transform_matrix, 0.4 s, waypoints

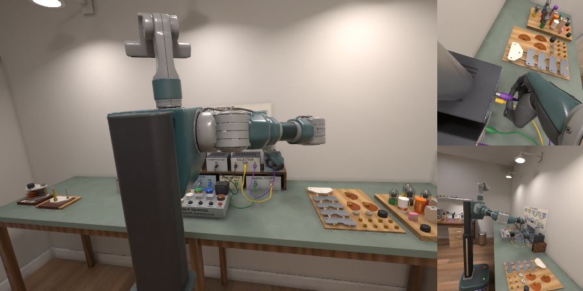R 633 -307 141, 37 25 -89, -14 -94 -32, 2, tips 17 34 106, 18 58 108, 6 46 62, -10 43 56, -22 42 51. Base. Camera -482 -244 529, 96 20 -21, 19 -98 -6
matrix: 0.917 -0.138 0.374 0.633 -0.245 -0.936 0.254 -0.307 0.315 -0.324 -0.892 0.141; gripper: 0.002; thumb: 0.017 0.034 0.106; index: 0.018 0.058 0.108; middle: 0.006 0.046 0.062; ring: -0.010 0.043 0.056; little: -0.022 0.042 0.051
base: 0.000 0.000 0.000

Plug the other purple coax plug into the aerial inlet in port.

matrix: 0.917 -0.137 0.374 0.640 -0.244 -0.936 0.253 -0.306 0.315 -0.324 -0.892 0.141; gripper: 0.000; thumb: 0.019 0.048 0.099; index: 0.021 0.044 0.099; middle: 0.006 0.045 0.062; ring: -0.010 0.043 0.055; little: -0.022 0.042 0.050
